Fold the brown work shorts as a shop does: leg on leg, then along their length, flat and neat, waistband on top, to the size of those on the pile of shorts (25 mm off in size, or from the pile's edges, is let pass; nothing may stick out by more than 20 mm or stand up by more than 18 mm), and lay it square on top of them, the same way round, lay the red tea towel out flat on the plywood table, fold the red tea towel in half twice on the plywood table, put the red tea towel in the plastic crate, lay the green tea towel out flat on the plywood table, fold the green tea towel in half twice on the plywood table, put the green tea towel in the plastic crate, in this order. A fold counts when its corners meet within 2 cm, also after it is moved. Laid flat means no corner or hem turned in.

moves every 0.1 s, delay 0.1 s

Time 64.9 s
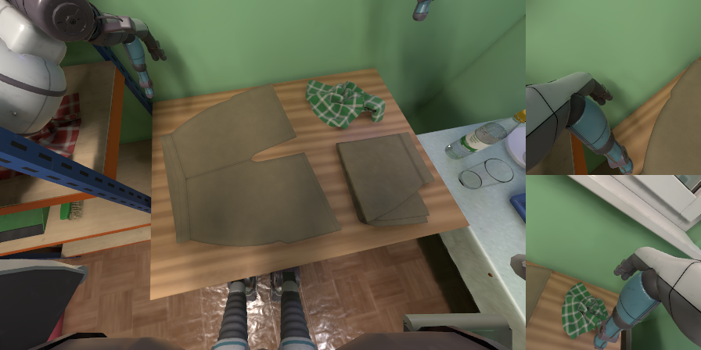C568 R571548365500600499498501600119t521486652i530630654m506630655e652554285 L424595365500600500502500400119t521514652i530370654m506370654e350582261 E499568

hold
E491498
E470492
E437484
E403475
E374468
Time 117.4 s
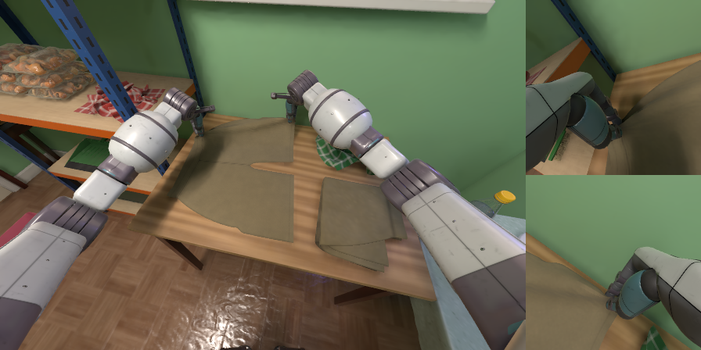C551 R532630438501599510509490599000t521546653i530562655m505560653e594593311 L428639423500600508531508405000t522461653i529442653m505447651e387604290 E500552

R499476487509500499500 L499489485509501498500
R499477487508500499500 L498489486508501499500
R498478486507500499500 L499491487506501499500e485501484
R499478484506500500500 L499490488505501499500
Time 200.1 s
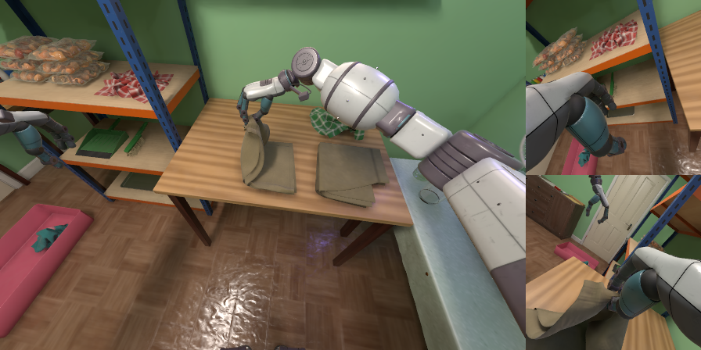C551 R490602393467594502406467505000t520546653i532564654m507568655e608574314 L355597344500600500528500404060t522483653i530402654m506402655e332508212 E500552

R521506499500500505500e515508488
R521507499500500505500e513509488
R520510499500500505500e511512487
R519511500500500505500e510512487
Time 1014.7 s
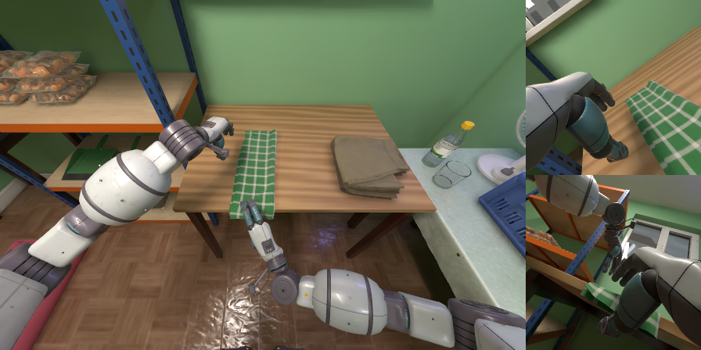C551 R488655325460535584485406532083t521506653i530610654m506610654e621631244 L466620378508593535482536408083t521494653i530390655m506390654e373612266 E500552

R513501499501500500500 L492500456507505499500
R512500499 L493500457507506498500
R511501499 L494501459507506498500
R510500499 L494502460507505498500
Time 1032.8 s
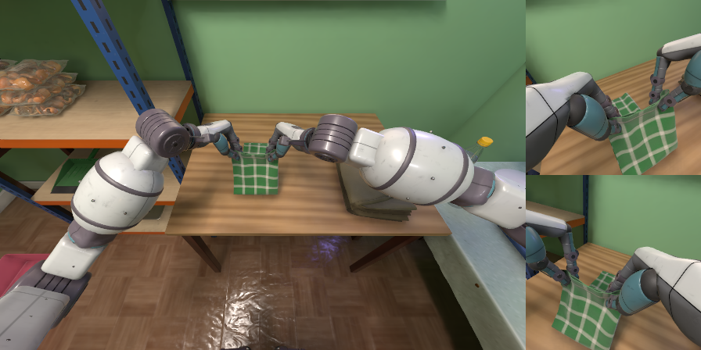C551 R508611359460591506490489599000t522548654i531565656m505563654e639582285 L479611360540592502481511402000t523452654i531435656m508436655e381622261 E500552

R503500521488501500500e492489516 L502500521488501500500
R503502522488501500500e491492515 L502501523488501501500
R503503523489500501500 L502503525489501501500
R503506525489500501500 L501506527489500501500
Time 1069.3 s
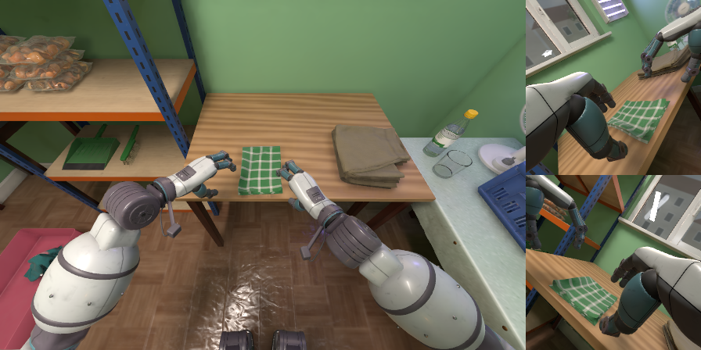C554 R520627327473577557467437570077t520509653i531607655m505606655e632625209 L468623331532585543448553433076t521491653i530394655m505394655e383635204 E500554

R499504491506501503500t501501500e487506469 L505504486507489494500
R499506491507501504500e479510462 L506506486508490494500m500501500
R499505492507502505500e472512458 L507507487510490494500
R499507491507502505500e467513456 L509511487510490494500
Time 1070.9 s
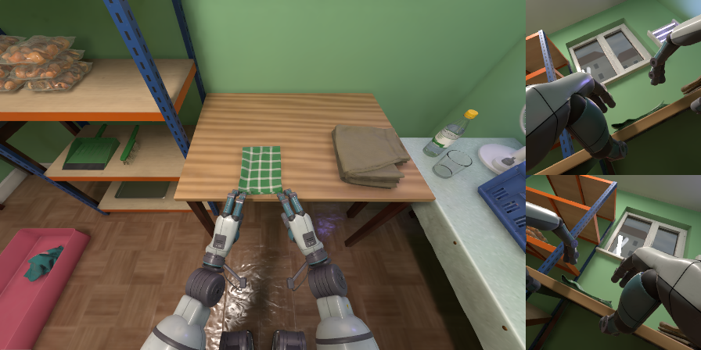C554 R519648320465538586487407536076t521510653i530606654m505606655e561639155 L482648320522538590492593463075t522490653i530394654m505394655e424638158 E500554

R499509514503500500500e499508517 L504507516
R498506522e511511522 L505504522
R497504527 L505502528500500500500
R497503530 L505501530
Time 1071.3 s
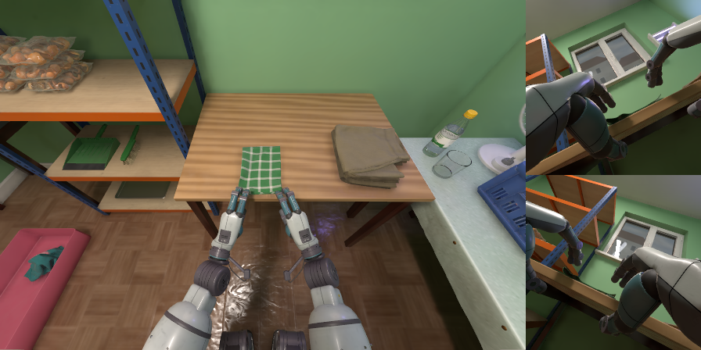C554 R517652327465534587487406531076t521510653i530606654m505606655e556642162 L483652328523534591492594466075t522490653i530394654m505394655e423642166 E500554

R497501528 L504500528
R497500522 L503500523
R498500514 L502500515
R499500506 L501500506
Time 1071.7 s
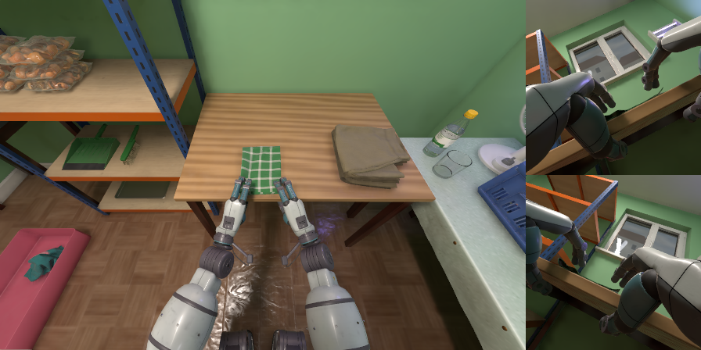C554 R516653337465534587487406532076t521510653i530606654m505606655e557647172 L485652338523534591492594467075t522490653i530394654m505394655e426646176 E500554

hold
hold
hold
R500503501
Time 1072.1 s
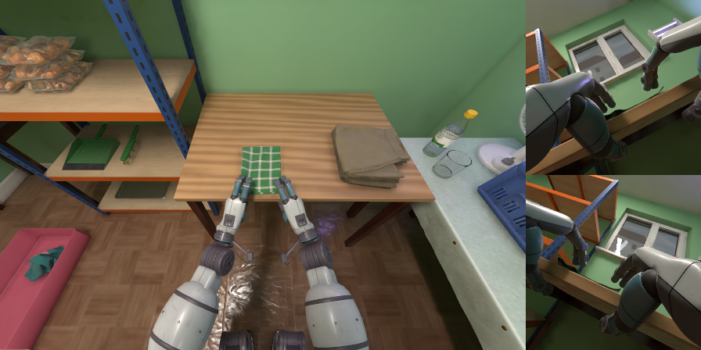C554 R516653338465534587487406532076t521510653i530606654m505606655e557648174 L485652339523534591492594466075t522490653i530394654m505394655e426647178 E500554

R500509502
R500513502
R500514501
R500511500
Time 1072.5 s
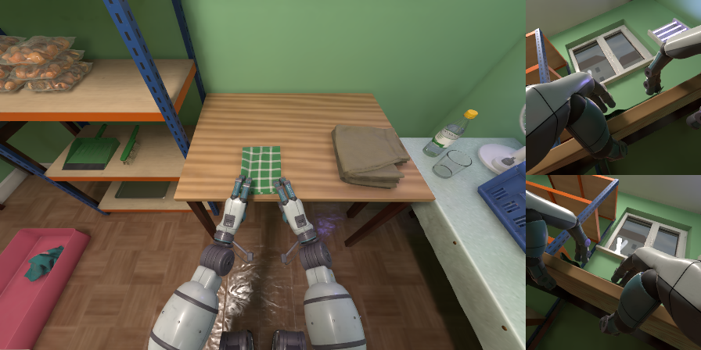C554 R516657339465534587487406532076t521510653i530606654m505606655e556648175 L485652339523534591492594466075t522490653i530394654m505394655e426647177 E500554

R500509498
R500506497
R500505496
R500503497m500498499
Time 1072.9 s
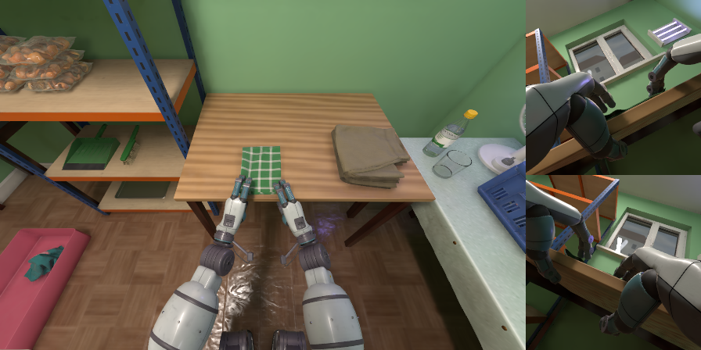C554 R516660338465534587487406531077t521510653i530608654m505608655e555648175 L485652339523534591492594466075t522490653i530394654m505394655e426647177 E500554

Ri500497500
Ri500495501m501496499
Rm501496500
Ri500494501m501495500
hold
Ri500494500m500495499
R500500500i500493500
R500498500m500495499
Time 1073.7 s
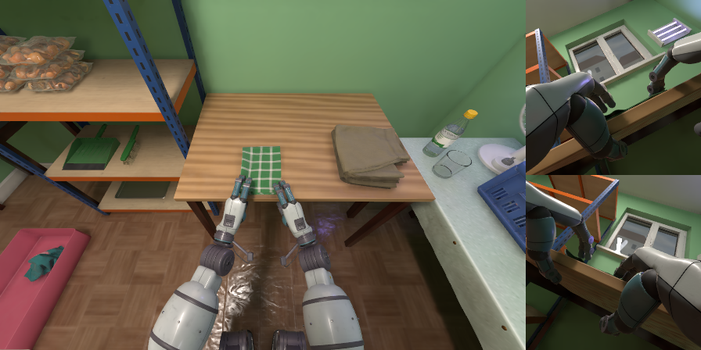C554 R516660338465534587487406531077t521510653i530608655m506607655e554648174 L485652339523534591492594466075t522490653i530394654m505394655e426647178 E500554

R500495500m500495500
R500492500
R500492502
R500493504i500500499m500502500
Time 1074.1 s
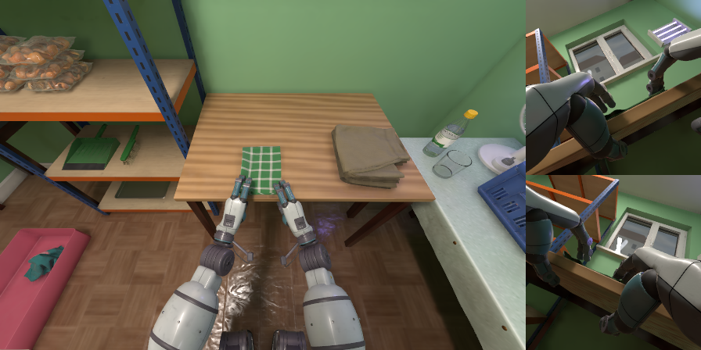C554 R516658338465534587487406532072t521510653i530602655m506603654e556648174 L485652339523534591492594466075t522490653i530394654m505394655e426647177 E500554

R499494506i500503499m500503500
R498496507i500504500m500503500
R497497508
R497499507
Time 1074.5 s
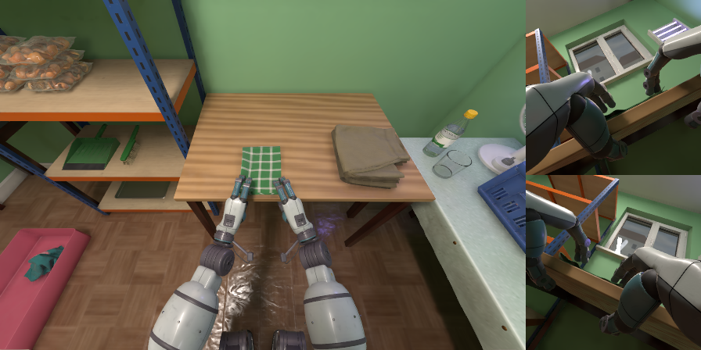C554 R516655340465534587487406532074t521510653i530604654m506605654e557648176 L485652339523534591492594466075t522490653i530394654m505394655e426647177 E500554

R498499505
hold
hold
hold
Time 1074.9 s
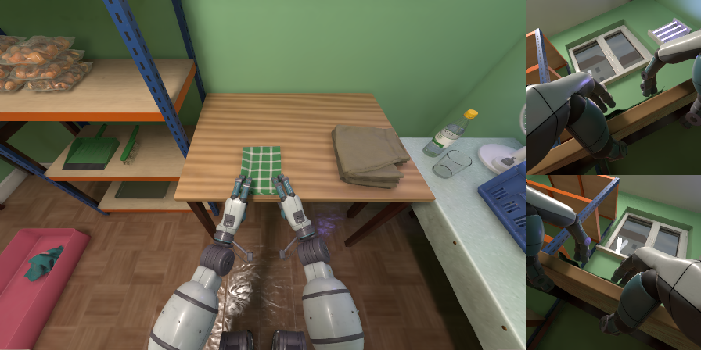C554 R515655342465534587487406532074t521510653i530605655m506605654e557649178 L485652339523534591492594466075t522490653i530394654m505394655e426647177 E500554

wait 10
R500502500 L500504500
R500506500 L501511501
R500509500 L502516501
R500510500 L501516501
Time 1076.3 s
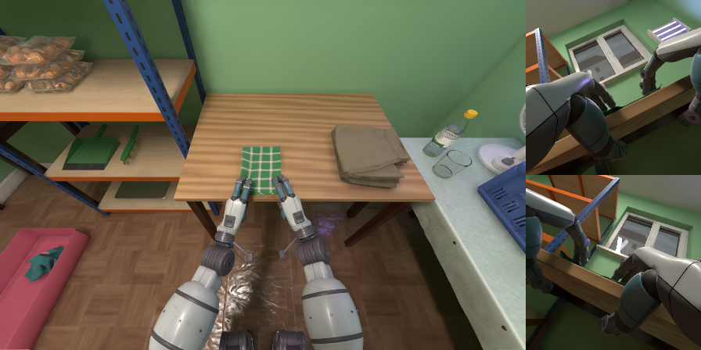C554 R515656342465534587487406532074t521510653i530605655m506605654e556649178 L485655339523534591492594467075t522490653i530394654m505394655e426647178 E500554

R500509500 L500514500
R500507500 L500510500
R500505500m500501500 L500506500
L500504500
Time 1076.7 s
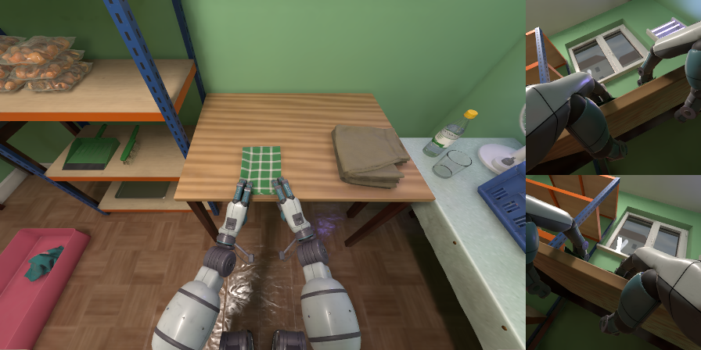C554 R515659342465534587487406531076t521510653i530606655m506606654e555649178 L486659339523534591492594467076t522490653i530394654m505394655e426647179 E500554

hold
Rm500498501 Li500502500
Li500503500
Ri500497500m499497500
Li500504500m501503499
R500502500m499497500 L500502500
R500502498i500497500m500497500 L500502498m501504500
R500501496i500496500m500496500 L500502496i500505501
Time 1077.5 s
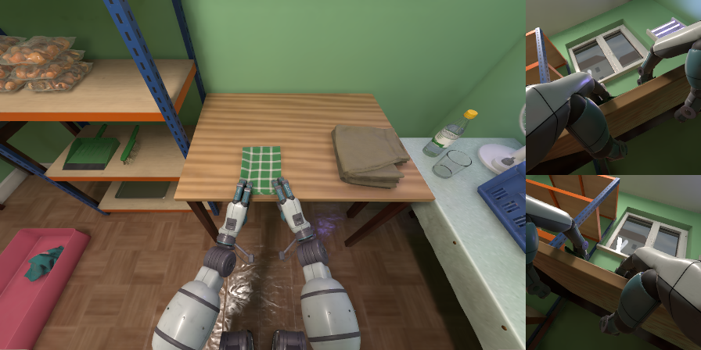C554 R515660342465534587487406531076t521510653i530607655m505607655e554649178 L486660339523534591492594467077t522490653i530393654m506393654e426647180 E500554

R500501494 L500502494
R500502492 L500502492m500505499
R500502490 L500502490i500506500
R500502490i501496500m501495499 L500502490
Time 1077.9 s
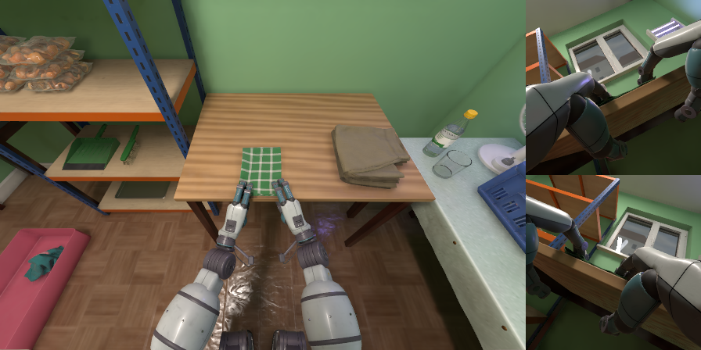C554 R515660340465534587487406531076t521510653i530607654m505607655e554648176 L485660337523534591492594467077t522490653i530392655m506393655e425647178 E500554

R500502490 L500501491m500505500
R500501490i500495500 L500502491i500506500m500505500
R499501490i500495500 L500502490i500506500
R499502489 L500502490m499505499
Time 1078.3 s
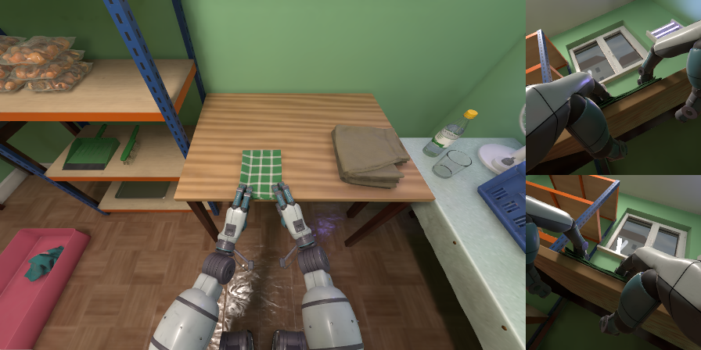C554 R515660336465534587487406531076t521510653i530606655m506607654e554647172 L485660334523534591492594467076t522490653i530394655m506394655e425646175 E500554

R499502489 L500502490i500506499
R500502490m500495500 L500502491
R500502491 L501502491
R500501491 L501502491
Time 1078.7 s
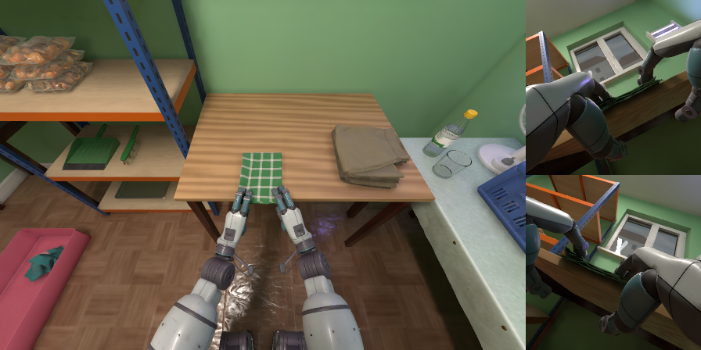C554 R515659332465534587487406531075t521510653i530606655m506606654e554646169 L485659330522534591492594467075t522490653i530395654m505395654e424644171 E500554

R500501492 L500502492m501504500
R500502493i499496500 L500502494i501505500
R500502495 L500502496
L500502497
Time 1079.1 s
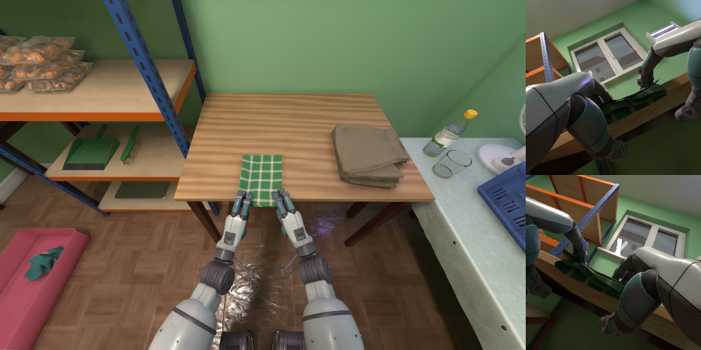C554 R515659329465534587487406531075t521510653i530605655m506606655e554644166 L486659327522534591492594467075t522490653i530395654m506395654e424643169 E500554

Li500504501
Rm500496499 Lm500503500
hold
Ri500497500 Li499504500
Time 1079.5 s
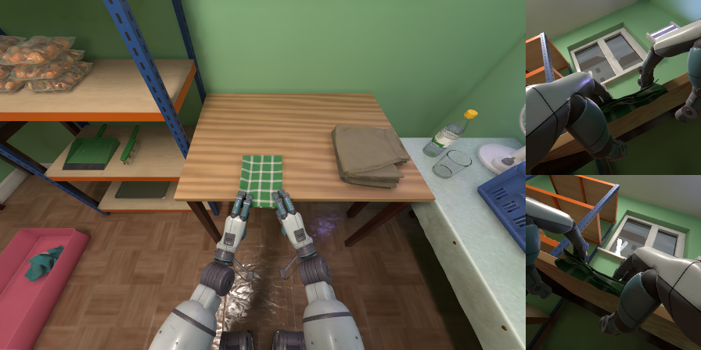C554 R515659328465534587487406531075t521510653i529605655m506605655e554644165 L486659326523534591492594467075t522490653i531395655m506395655e424643168 E500554

hold
hold
Ri501497500
Li500503500
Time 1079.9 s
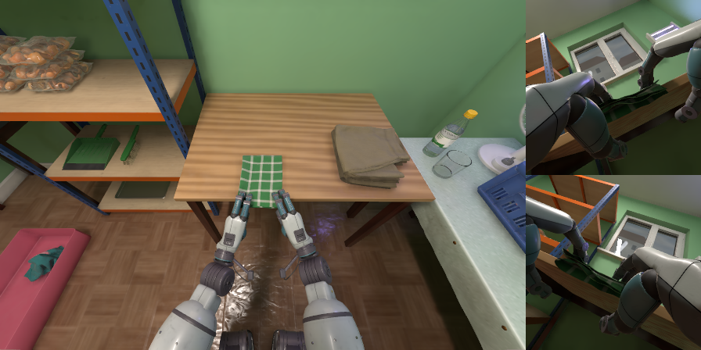C554 R515659328465534587487406531075t521510653i529605655m506605654e554644165 L486659326523534591492594467075t522490653i530395655m506395655e424643168 E500554

Lm500502499
hold
Rm500497499
Ri500498501m500497500 Lm500502500
L500501500
R500499500 L499499500500500501500i500503499
R499497500i500498500 L499497501
R498494501500500500500 L498495501501501500500m500501500
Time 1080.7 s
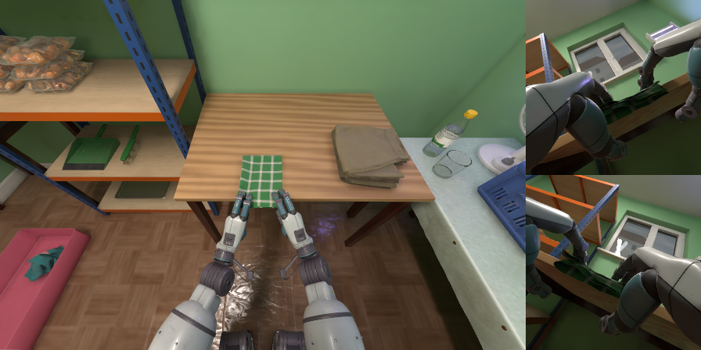C554 R515659328465534587487406531074t521510653i530605655m506604655e554644165 L485659326522534591492594467074t522490653i530396654m506396654e424643168 E500554

R498493502501500500500i499499499m500499499 L498493502502501500500i500501500
R497493504502500500500i500501499m500501499 L498493504i500498500m500498500
R496494505503500500500m500503500e502503506 L499494506503500500500
R495496507504500500500i500502500e504504509 L500496508504500500500i500497500
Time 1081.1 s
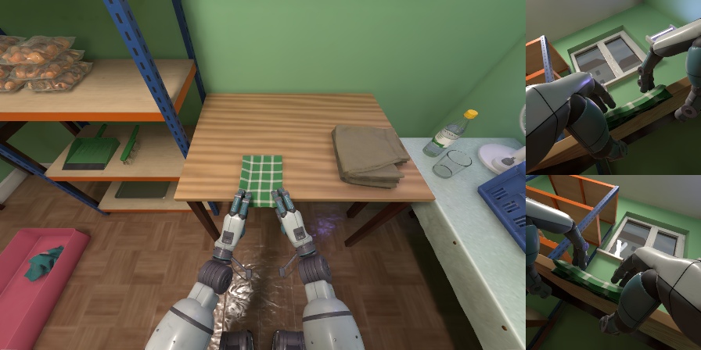C554 R514656329465533588487405530073t521510653i530604654m506604654e554644166 L485656327523532592491595469074t522490653i530396654m506395654e422643169 E500554

R495497508504499500500 L500497510504500500500
R495497508503499500500 L500497512503500500500
R496498507503500500500e501504509 L500498510503500500500
R497496505503500500500e504503507 L501496507503500500500
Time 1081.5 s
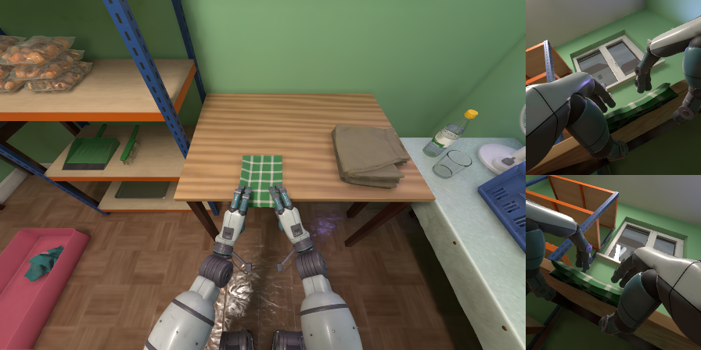C554 R512655332464528589487404525075t521510653i530605655m506605654e555646169 L485655331523527593491596474075t522490653i530394654m506394654e421644174 E500554

R499494504502500500500e507502506 L501494504502500500500
R500492502501500500500e507501503 L500491503
R500491501 L500490501
R500491498 L500491498
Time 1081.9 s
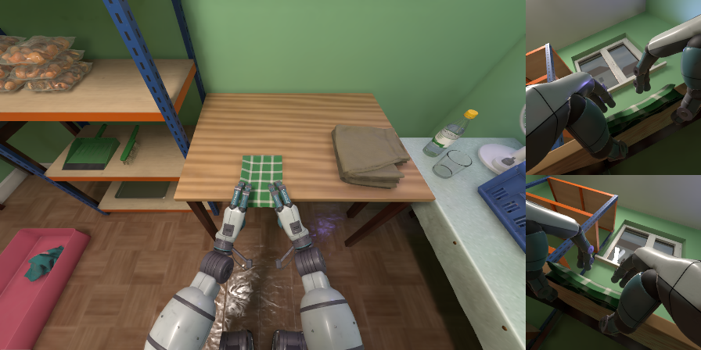C554 R511652334464526590487403523075t521510653i530605655m506605654e557647172 L485652333523525594491597477075t522490653i530394654m506394654e421645176 E500554

R500492495 L500494495
R500496492499500500500 L500496493499500500500
R500497490498500500500 L500497492
R500497490498500500500 L500496492498500500500
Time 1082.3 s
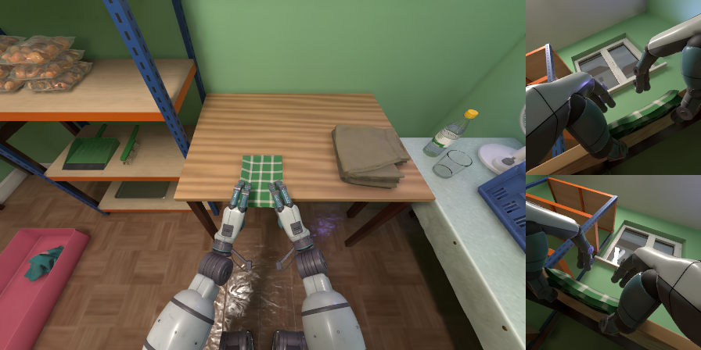C554 R511649331465527590487404523075t521510653i530605655m506605654e558646170 L485649331523526594491597476075t522490653i530394654m506394654e422645174 E500554

R500495491498500500500 L500496492498500500500
R500493494498500500500 L500493494498500500500
R500491496497500500500 L500492496497500500500
R500490498497500500500 L500490498497500500500
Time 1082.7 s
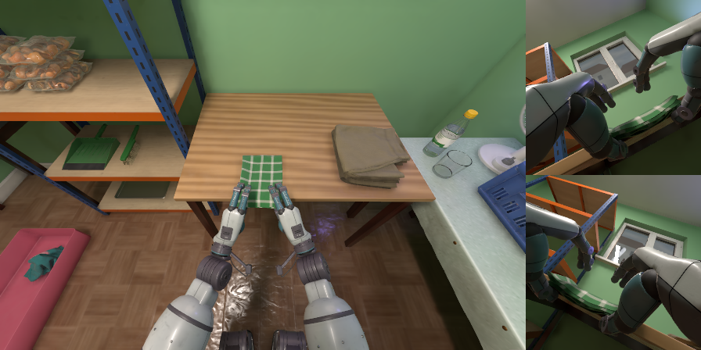C554 R511647328465530589487404527075t521510653i530605655m506605654e560644166 L485647329523528593491596473075t522490653i530394654m506394654e422643170 E500554

R500490499497500500500 L500489499497500500500
R500490500497500500500 L500490499497500500500
R500491500497500500500 L500491500497500500500
R500493500 L500493500
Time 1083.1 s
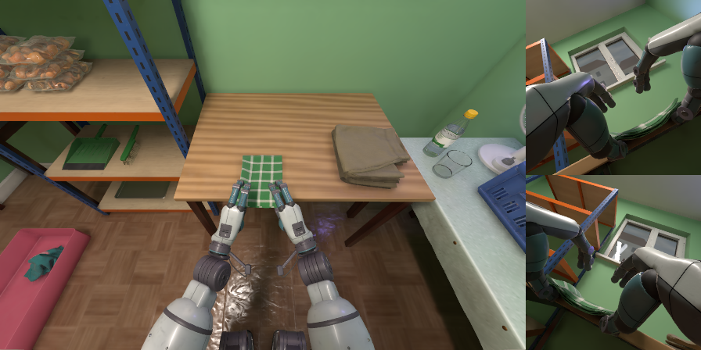C554 R511643328465534587487406531075t521510653i530605655m506605654e564644165 L485643328523533592491594468075t522490653i530394654m506394654e424643167 E500554

R500496500499500500500 L500495500499500500500
R500498500
hold
hold
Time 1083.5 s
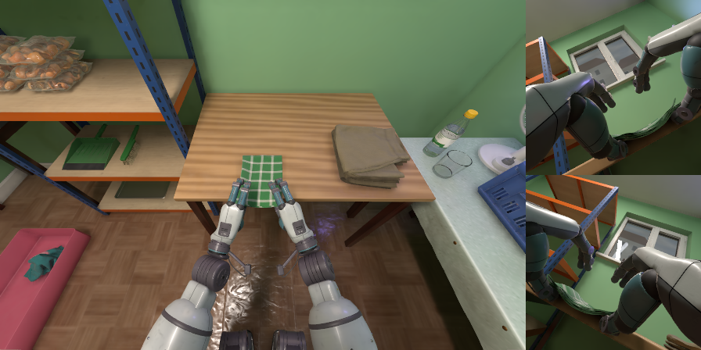C554 R511641328465535587487406532075t521510653i530605655m506605654e566643165 L485641328523534591491594467075t522490653i530394654m506394654e425642166 E500554

hold
Rt500505500i500497500m500497500 Lt500495500i500505500m500503500
R500501500t500506500i500495500m500495500 L500501500t500494500i500507500m500505500
R500502499t500506500i500495500 L500502500t500494500m500505500
R501503499t500505500i500495500m500495500 L500503499t500495500i500505500m500505500
R501503499t500504500i500495500m500495500 L499503499t500496500i500505500m500505500
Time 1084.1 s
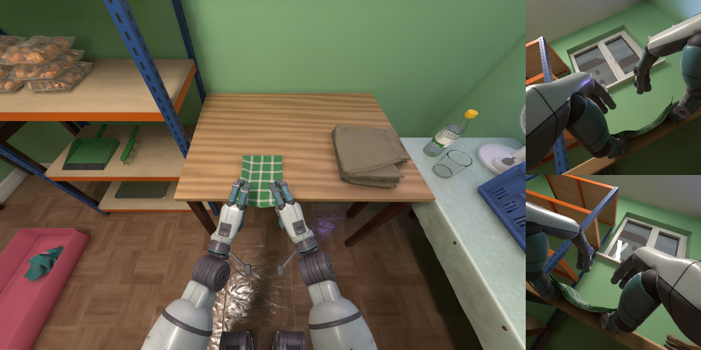C554 R511642328465535587487406532065t521515653i530601655m506601654e566643165 L485642328523534591491594467065t522485653i530400654m506399654e425642166 E500554

R500503499t500504500i500495500m500495500 L499503499t500496500i500505500m500505500
R500503499t500503500i500495500m500495500 L500503499t500496500i500504500m500505500
R500503499t500504500i500495500m500496500 L500503499t499496500i500504500m500505500
R501503499i500495500m500496500 L500503499t499496500i500504500m500505500
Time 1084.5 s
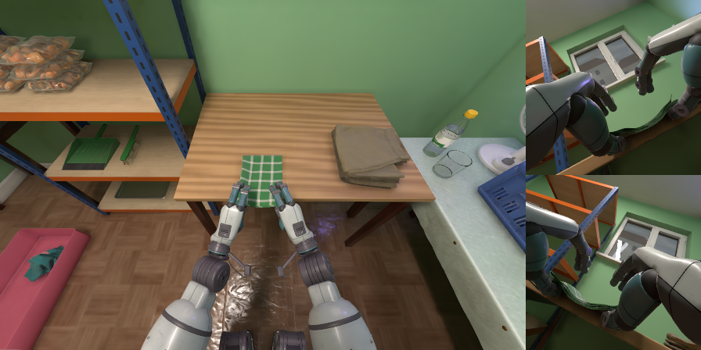C554 R512643327465535587487406532055t522520653i530595655m506595654e565643165 L485643327523534591491594467054t522480653i530406654m506405654e425642166 E500554

R500503499t500504500i500495500m500496500 L499503499t500496500i500504500m500505500
R500503499t500504500i500495500m500496500 L500504499t500496500i500503500m500505500
R500503499t500504500i500495500m500496500 L500504499t500496500i500503500m500505500
R501504499t500504500i500495500m500496500 L500503499t500496500i500503500m500505500
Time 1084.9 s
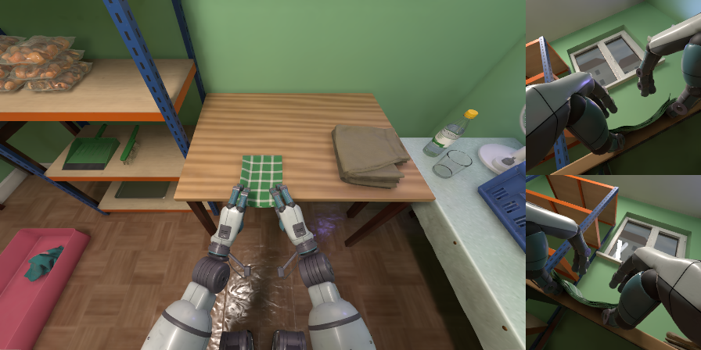C554 R512644327465535587487406532045t522524653i530588655m506590654e565643164 L484644327523534591491594467044t521475653i530411654m506411654e424642166 E500554

R501503499t500504500i500495500m500496500 L499502499t500496500i500503500m500505500
R500503499t500504500i500495500m500496500 L499503499t500496500i500503500m500505500
R500503499t500504500i500495500m500496500 L500503499t500496500i500503500m500505500
R500503499t500504500i500495500m500496500 L500503499t500496500i500503500m500505500
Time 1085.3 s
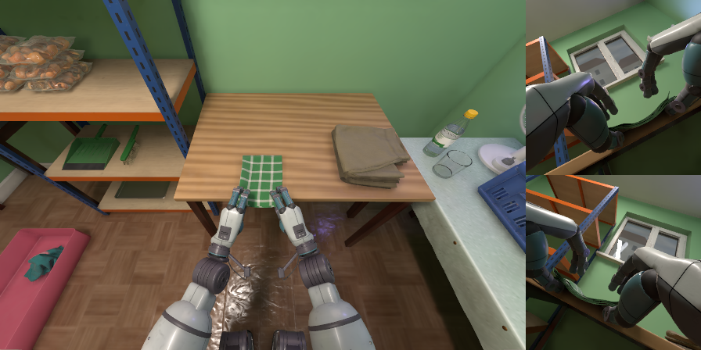C554 R512645327465535587487406532034t522529653i530582655m506585654e565643164 L484646327523534591491594467034t522471653i530415654m506418654e424642166 E500554

R501502499t500504500i500495500m500496500 L500503499t500496500i500503500m500505500
R501503499t500504500i500495500m500496500 L500503499t500496500i500503500m500505500
Rt499504500i500495500m500496500 L500503499t500496500i500503500m500505500
R500503499t499504500i500495500m500496500 L499503499t500496500i500503500m500505500
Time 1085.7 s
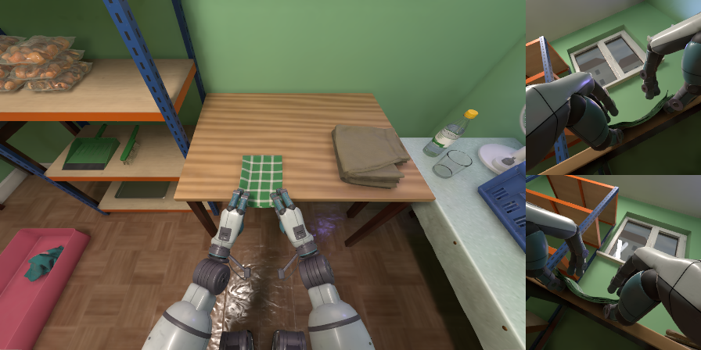C554 R512647326465535587487406532024t522533653i530576655m506580654e564643163 L484647326523534591491594467025t522466653i530418654m506424654e424642166 E500554

R500503499t500504500i500494500m500496500 L499503499t499496500i500503500m500505500
R501504499t500504500i500494500m500496500 L500503499t499496500i500503500m500505500
R501503500t500505500i500494500m500496500 L500503499t500496500i500503501m500505500
R501503500t500505500i500494500m500496500 L500503499t500496500i500503501m500505500
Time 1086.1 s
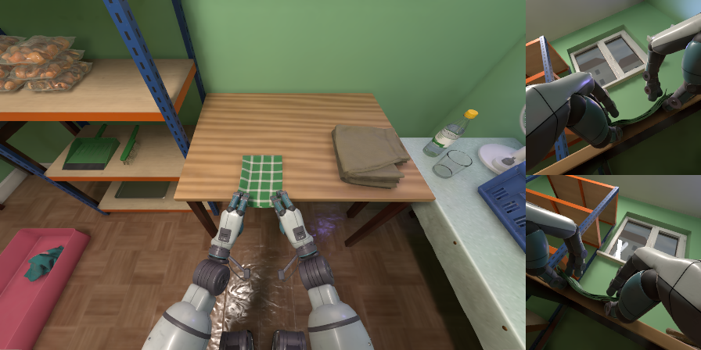C554 R512648326465535587487406532013t521538653i529569655m506575654e564643163 L484648326523534591491594467015t521461653i530422654m506431655e423642165 E500554

R500502499t500505500i500494499m500496500 L500503499t500495500i500504500m500505500
Rt500505500i500494499m500496500 Lt500496500i500506500m500505500
Rt500506500m500495500 Lt500495500i500506500m500505500
Rt500507499i500497499m500495500 Lt500495500i500506500
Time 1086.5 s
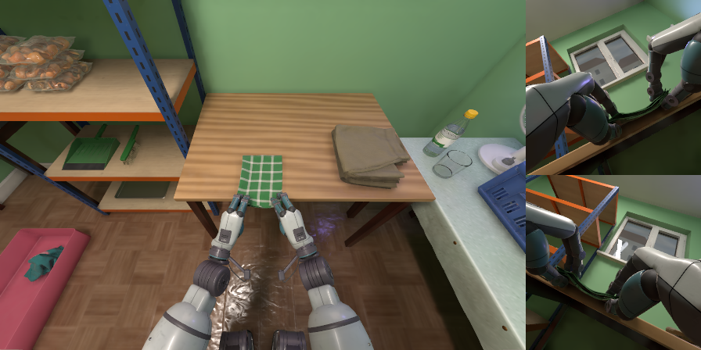C554 R512649325465535587487406532005t522542654i530565655m506570654e564643163 L484649326523534591491594467005t521457653i530427655m506436655e423641165 E500554

Rt500502499m500495500 Lt500494500i500507500m500502499
Rm500495500 Lt500497499i500507499
Rm500494499 Li500508499
Rt501517495i499489496m500496497 Lt502482495i500511496m501508497
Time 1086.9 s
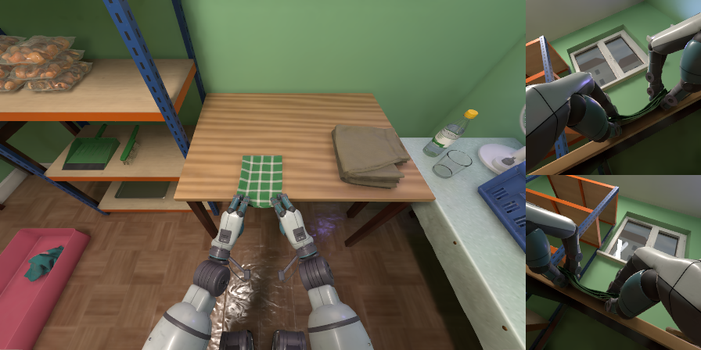C554 R512649325465535587487406532003t522542654i530565655m506565655e564643163 L484649325523534591491594467002t521457655i530433656m506436656e423641165 E500554

Rt502531489i499481492m501493495 Lt503468489i499518492m501512494
Rt504540483i499474487m501490493 Lt505458482i498524488m501515492
hold
hold
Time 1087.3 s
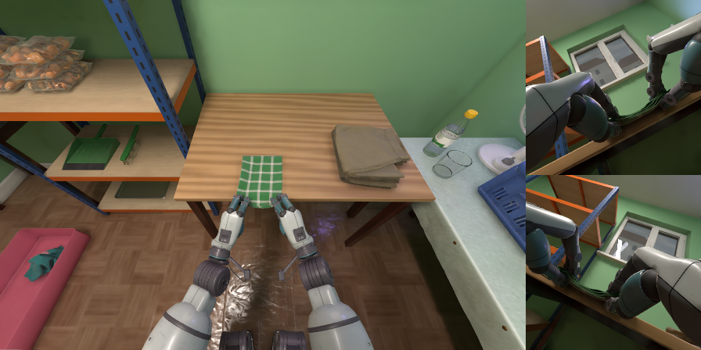C554 R512649325465535587487406532000t522544654i530564655m506565654e564643163 L484649326523534591491594467000t521455654i530435655m505437656e423641165 E500554

Lt505460482
hold
R500496501499500500500 L499496501499500500500
R501490502498500500500 L499489502497500500500
R501482504496500500500 L499481503495500500500
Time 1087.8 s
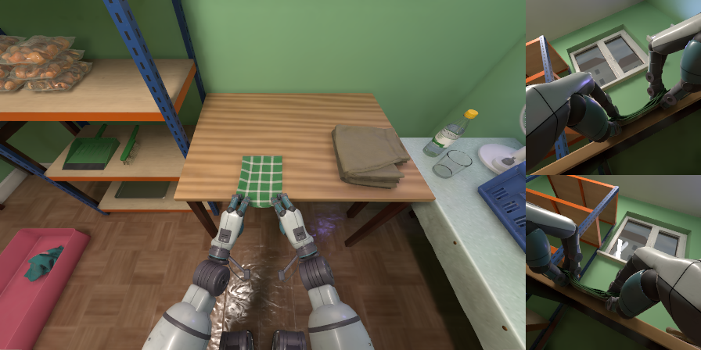C554 R512648326464535587487406533000t522545653i529565655m506565654e564643163 L484648326523535591491594467000t521455654i531435655m504438655e423641165 E500554

R501475505495501501500 L499474505494501500500
R501471507494501501500 L499471507494501499500
R501470509493500500500 L499470509493501499500
R501470511493500500500 L499470511493501500500
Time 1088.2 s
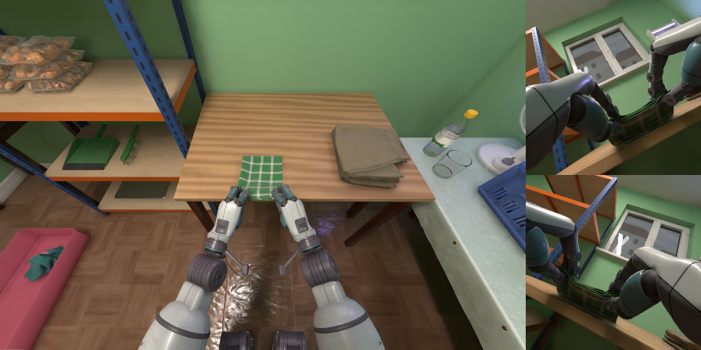C554 R513638328465542584488409540000t522545653i529565655m506565654e571643165 L484638328524542587491591459000t522455654i531435655m504438655e428642164 E500554

R502471513493500500500 L500470513493501500500
R501472514493500500500 L499471515493501500500
R500472515493500500500 L499471516493501500500
R500472516493500500500e535501544 L499472517493501500500
